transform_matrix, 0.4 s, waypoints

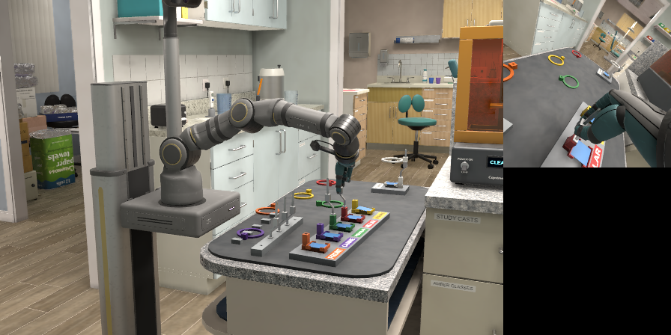R 559 40 116, -19 2 -98, 7 100 1, 3, tips 13 27 104, 13 48 106, 6 38 53. Base. Camera 973 -1457 481, -41 89 -19, 91 42 -1
matrix: -0.979 0.075 -0.192 0.559 0.072 0.997 0.023 0.040 0.193 0.009 -0.981 0.116; gripper: 0.003; thumb: 0.013 0.027 0.104; index: 0.013 0.048 0.106; middle: 0.006 0.038 0.053
base: 0.000 0.000 0.000

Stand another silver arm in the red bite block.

gripper: 0.005; thumb: 0.013 0.026 0.104; index: 0.013 0.049 0.106; middle: 0.006 0.037 0.054
